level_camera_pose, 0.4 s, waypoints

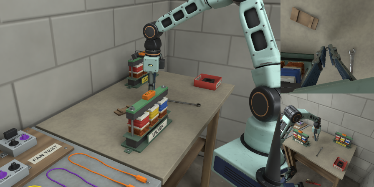R 49 463 1031, -1 100 1, 21 -1 98, 12. Base. Camera 530, 0 40 91, 100 0 0
R512616508499600501521499598012 B500500500

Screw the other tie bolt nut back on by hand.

R514599503500600501464499593000
